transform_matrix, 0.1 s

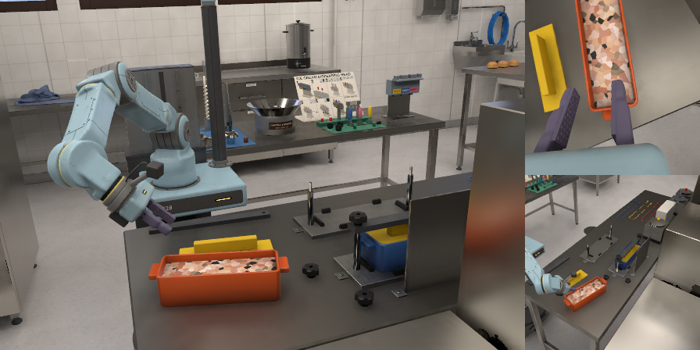R 720 -102 162, 20 69 -69, 96 -28 -1, 38. Base. Camera 1532 -162 533, -90 29 -33, 32 95 -4
matrix: 0.200 0.959 0.201 0.720 0.661 -0.284 0.695 -0.102 0.723 -0.006 -0.690 0.162; gripper: 0.038
base: 0.000 0.000 0.000

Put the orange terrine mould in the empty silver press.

matrix: 0.201 0.959 0.201 0.726 0.661 -0.284 0.695 -0.087 0.723 -0.006 -0.691 0.151
